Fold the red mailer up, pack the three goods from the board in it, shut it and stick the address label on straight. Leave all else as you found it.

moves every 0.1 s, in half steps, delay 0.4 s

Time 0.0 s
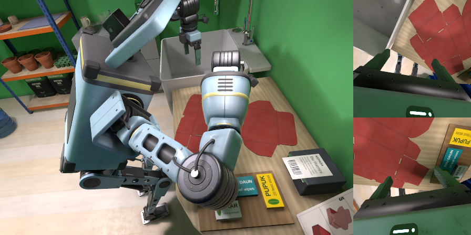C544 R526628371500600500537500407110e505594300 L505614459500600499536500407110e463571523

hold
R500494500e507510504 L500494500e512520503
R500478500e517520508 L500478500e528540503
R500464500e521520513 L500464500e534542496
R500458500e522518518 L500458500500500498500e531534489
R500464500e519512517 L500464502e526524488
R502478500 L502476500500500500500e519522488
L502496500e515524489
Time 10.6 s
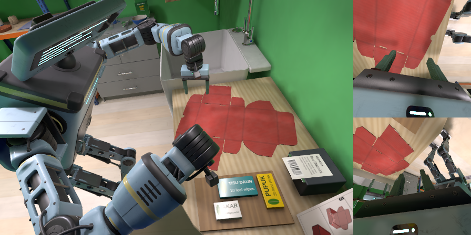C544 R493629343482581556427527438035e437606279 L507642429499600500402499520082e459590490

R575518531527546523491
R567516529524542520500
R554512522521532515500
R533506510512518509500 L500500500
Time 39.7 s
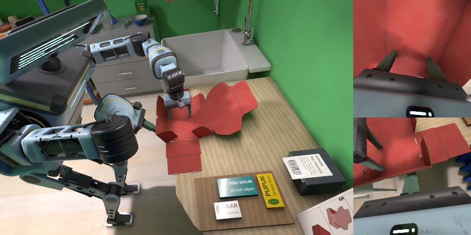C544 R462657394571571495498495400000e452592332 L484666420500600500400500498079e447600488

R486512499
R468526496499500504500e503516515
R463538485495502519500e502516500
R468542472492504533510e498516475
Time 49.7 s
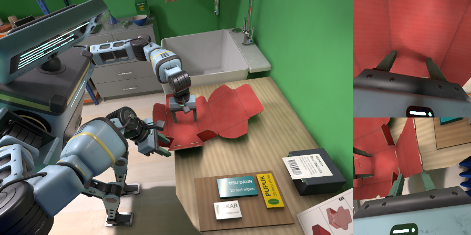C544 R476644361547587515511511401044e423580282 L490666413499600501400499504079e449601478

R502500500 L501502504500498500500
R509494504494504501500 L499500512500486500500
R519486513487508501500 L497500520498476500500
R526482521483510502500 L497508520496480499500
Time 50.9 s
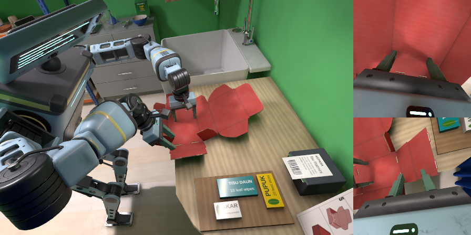C544 R481642365549587503504501400044e430574292 L490666417500600500401500490079e448601482

L518518469498508500500
L517520471498508500500
L515520471498506500500
L518520469498508500500
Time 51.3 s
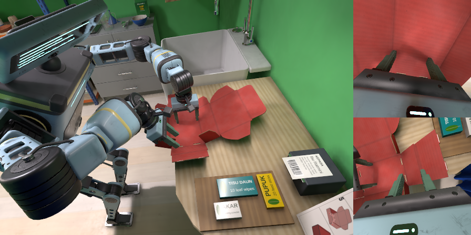C544 R484644367553585502504500400044e433575295 L492666413499600501400500494079e449602477

L518520469498508500500
L518520469498508500500
L515520473
L507520479
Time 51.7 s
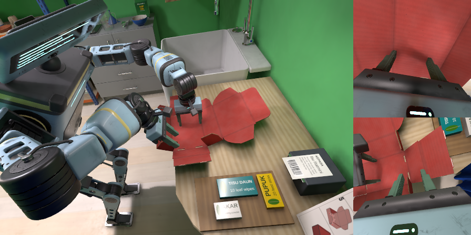C544 R484644367553585502504500400044e433575295 L496666408499600501400500497079e449603469

hold
hold
hold
L500520492498504500500
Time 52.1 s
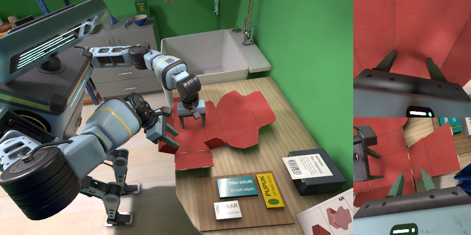C544 R484644367553585502504500400044e433575295 L499666403500600501400500501079e449603462

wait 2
R506522499500500490500e504506501
R508546500501502478500e513520507
R508566502501502469500e523550508
R511572505501500463507e528566511
R521560505502500467500e525560514 Le500504498
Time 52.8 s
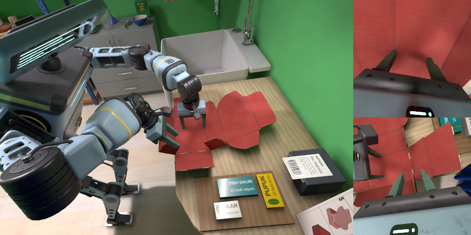C544 R484644367553585502504500400044e433575295 L499666403500600501400500501079e449604461

R534540504503500478519e518542513
R549518502e508516508
R557512504500498502523e508504510
R560520500495498511500e510496517 Le500508500
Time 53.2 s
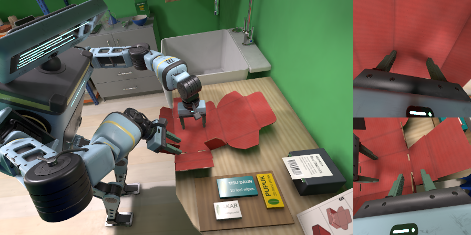C544 R485656367569572502503499400051e438584297 L499666403500600501400500501079e449604461

R558528500492496515512e511494521
R549534500489490518500e512494526
R543538500487486521500
R529540499489488518500
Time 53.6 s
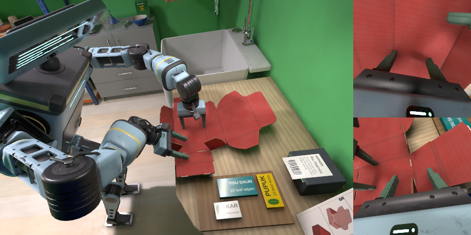C544 R492659368575566503504500400084e440588299 L499666403500600501400500502078e449603460

R513538499495492513500
R503530497498496508500 L501520494498500500500
hold
hold
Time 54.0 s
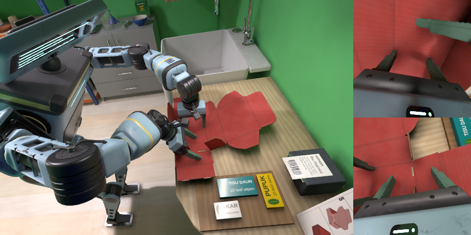C544 R502661369563577502511494401096e442584305 L499666403500600501400500502079e449603460

L501498496498500500490
L500478500496498499479
L500466518490486500500
L498464541481472502486
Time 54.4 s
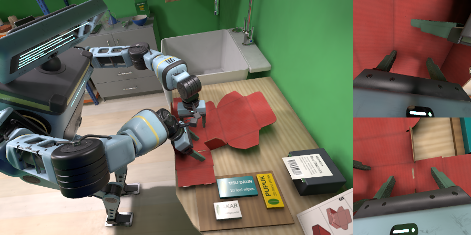C544 R504664370557582502514493401096e443583307 L499666403500600500400500502079e449603461

L497474561474460504500
L495478573470452505488e484502626
L495482579468450506500e473506629
L497482580466450506490e461510626
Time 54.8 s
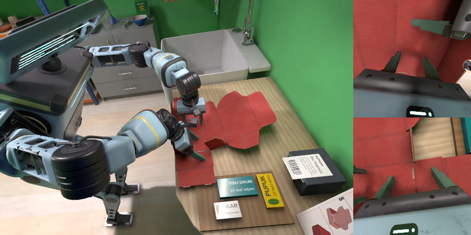C544 R504664370557582503514494401096e443583307 L498662404500600497400500498058e449601465

L502484577466450506500
L512484571466452506492
L535494560464456504500
L562502548462460503495
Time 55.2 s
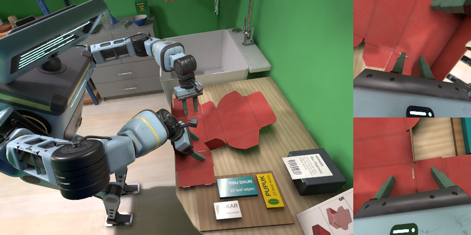C544 R504664370557582503515494401096e443584307 L497656419502597476406493466035e446601491

L588510536461466501500
L605514526461468499497e507542481
L612516521461470499500e518538459
L615516520462470497494
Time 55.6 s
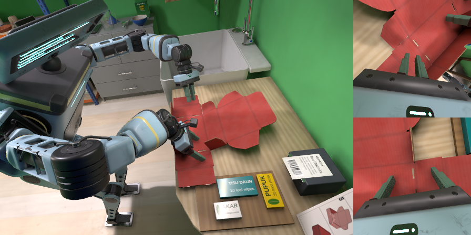C544 R504664370557582503515494401096e443584307 L500653434511588454424477439016e437606512

L606518520464470495500
L601520518466468494500
L581524507479468495500
L556530491490474498500
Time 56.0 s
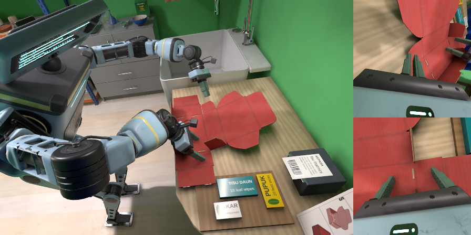C544 R504664370557582503515494401096e443583307 L521656440524572434441457432007e438615509

L532522471498484501500
L516516452501492504500
L505500446500498500500
L496486448499502498500
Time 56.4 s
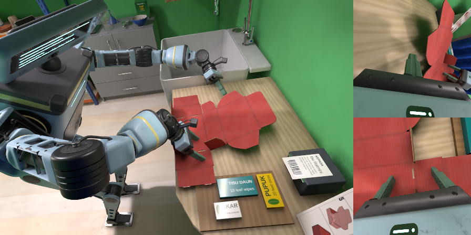C544 R504664370557582503515493401096e443583307 L541660444542554427456442432000e442622494

L483462459492512498500
L474438471485520501500e501484515
L464426479476520515500e503474515
L457422481472516532500
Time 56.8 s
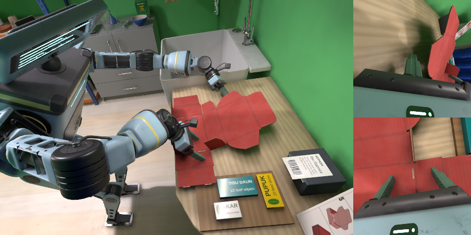C544 R504664370557582503515494401096e443583307 L545662435547554430461441429000e444623487

L450426484475512545500
L442430486479512552500
L435438488484512556500
L432442492489508555500
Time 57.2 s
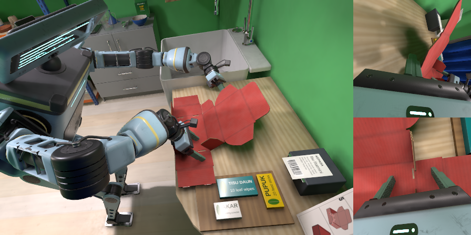C544 R504664370557582503515494401096e443583307 L540651429537547420457432441000e444620489

L426458492493504554500
L419472495495502554500e483494552
L425486494498502549500e480494547
L437490495500502541500
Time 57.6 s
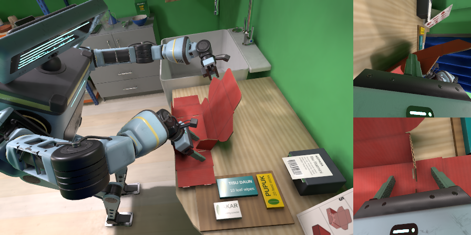C544 R504664370557582503515494401096e443583307 L527635426513543411482412455000e445614492

L462496497500500527500
L486498499
L499500498500502502500
R499520494
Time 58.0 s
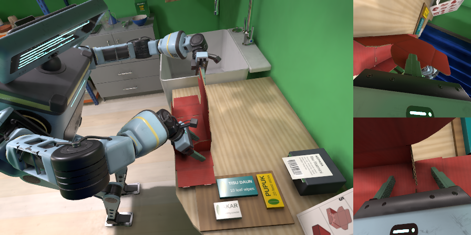C544 R504664370557582503515494401096e443583307 L511628425495542409516411458000e442612502

hold
R499520494497502497476
R499520494496504499500
R498522491498506500460
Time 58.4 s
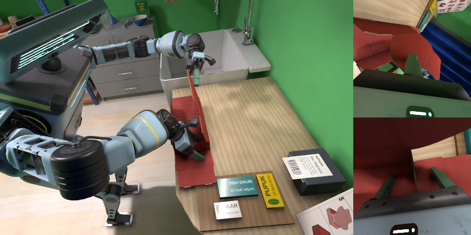C544 R504664370557582504516494401096e443583306 L506627425490542410526413457000e440612505

R498522489502508500469 L500502498
R498522489504512501460 L499502498500500502500
R498520489506514499474 L498502500499500504500
R498520491506516499477 L498502500501500504500
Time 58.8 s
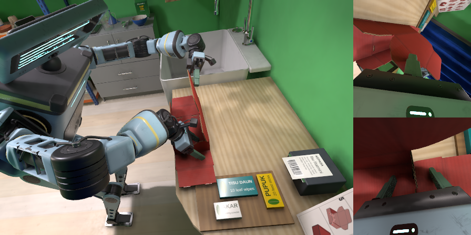C544 R504664370557582504515494401080e443583307 L506627425490542410526413457000e440612504

R497520495504510501500 L496504499
R496520501504504501500 L494504499500500502500
L496502499500500502500
hold
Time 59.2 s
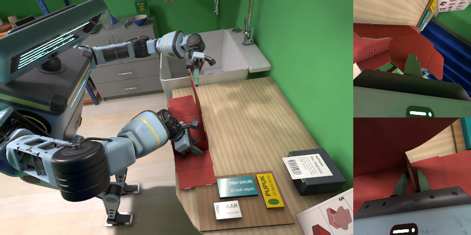C544 R504664369556583503508498400025e443585306 L505627425489541410527414457000e440613505

R496518501 L502500499
R496518501500500502486
hold
hold
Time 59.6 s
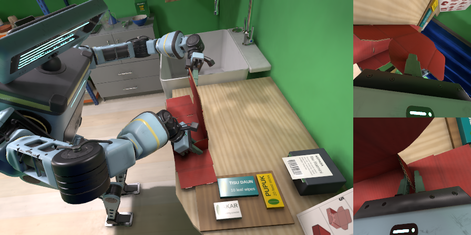C544 R504665368556583502503500400014e443585305 L504628425489541410529414457000e440613505

hold
hold
hold
R489518493500502500500 L516502520500500490500
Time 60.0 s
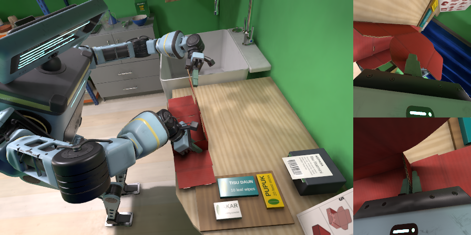C544 R503664369555583502504500400003e443585306 L504628425489541410528414457000e440613505

R475516492e497498495 L531504541499498477500
R465512493500504500500 L543506558500496467500
R460510496 L546508563501496463500
R464508497 L534524547505498470500
R470506497502502500500 L515544524511498480500
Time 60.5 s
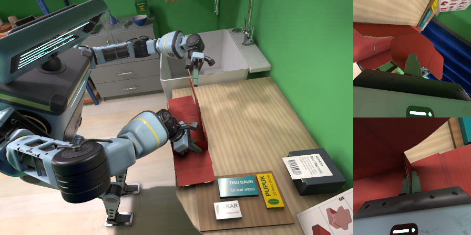C544 R503664369556583502504500400003e443585306 L505628427490542410526413457000e440613505

R480506497 L496570501517500488500
L482590489525502492500e488518514
L475602484526502494500e488516514
L474600481524500496500e489518512
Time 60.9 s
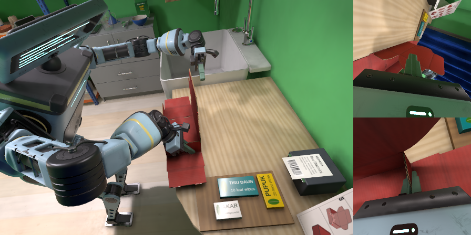C544 R496664368556583501502499400003e441584304 L514630438502543410505410457000e438614508

L476578480515500497500
L479552478
L487524486502500499500
hold
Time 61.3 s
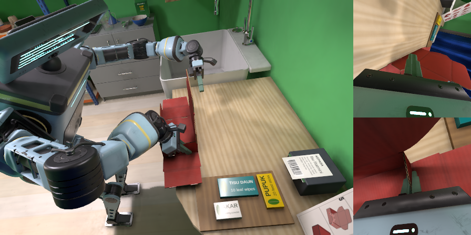C544 R493664368555583500501500400003e441584303 L511648437505557418498418443000e436618510

hold
hold
hold
L483500492500498498500
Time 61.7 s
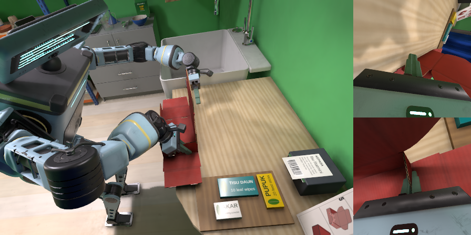C544 R493664368555583500501500400003e441584303 L506660433506562422496422438000e434622512

L464500487502496492500
L454502495504496474500
L452500501506498458500
L452500494514496452500e455480557
L452500484519494455500e474458541
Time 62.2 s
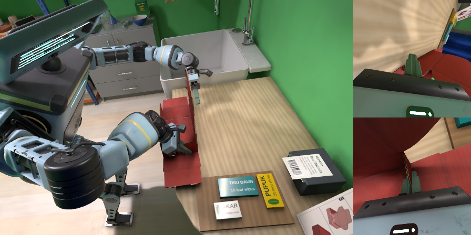C544 R493664368555583500501500400003e441584303 L505660432507562422496422437000e433622513

L454498470523492473500
L456500462529490491500
L470502454531486499500
L484502447533484502500
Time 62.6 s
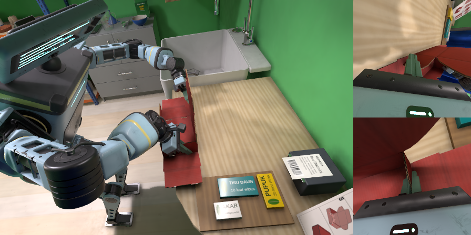C544 R493664368555583501502500400003e441584303 L495661432526563427479430432000e424620525

L499500444531484501500
L512500443527484498500e559482420
L520502451524486496500e550482422
L526500463521488497500e540484429
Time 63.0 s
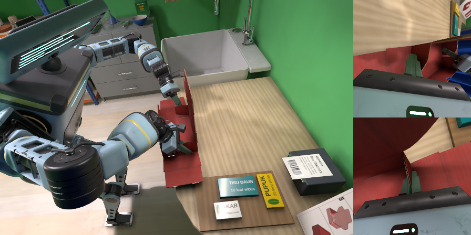C544 R493664368555583501502500400003e441584303 L486660425540572443476448418000e427613524

L531502473519490498500e532486438
L536502478517490498500
L526502486511494497500
hold
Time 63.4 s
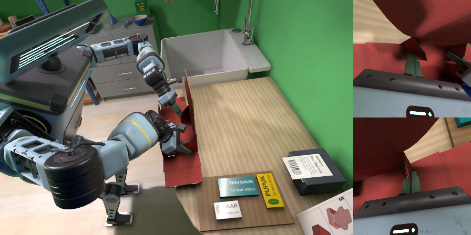C544 R493664368555583501501500400003e441584303 L488660414547580464485467407000e439609508

L504500501500498500500
hold
L502500500500500500500
hold
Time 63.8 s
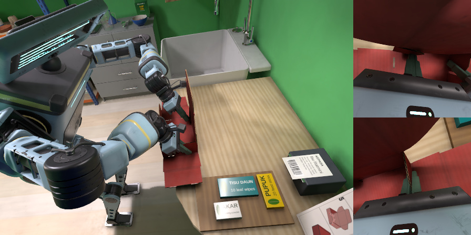C544 R493664368555583500500500400003e441584303 L493660409551583477491478403000e444607496

L500500500
L487502509491504502500
L471502520483510504500
L463502540476514504500
L464500555470518505500
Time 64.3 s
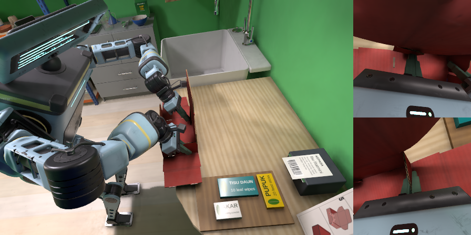C544 R493664368555583500500500400003e441584303 L494660409551583477492479403000e445607496

L480500565466520504500e432512603
L496500567465518502500
L499500555477512501500
L488502542493504502500
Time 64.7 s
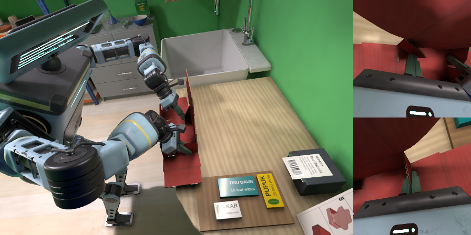C544 R493664368555583500501500400003e441584303 L489660413547581466486468406000e440610506

L461504534516494510500
L433508539535486519500
L420506542544482523500e509460496
L413506545548480524500e518456486
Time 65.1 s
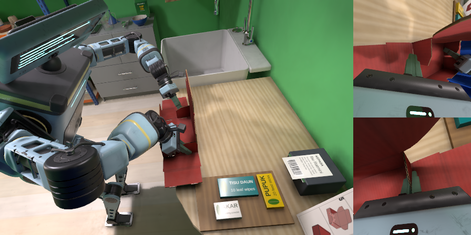C544 R493664368555583500501500400003e441584303 L486660427540572443476448418000e426612525

L414502531536484519500
L421502513524490512500
L438502493
L463502476505498503500
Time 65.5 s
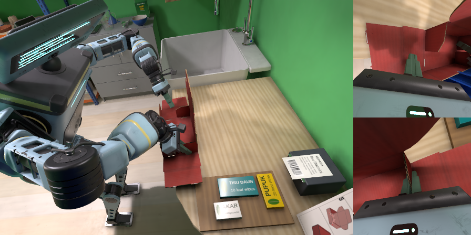C544 R493664368555583500501500400003e441584303 L473661435535585462488463408000e424607528

L487502462501498504500
L502502449501500506500e541494452
L516500459499500512500e532492462
L528500480498500518500
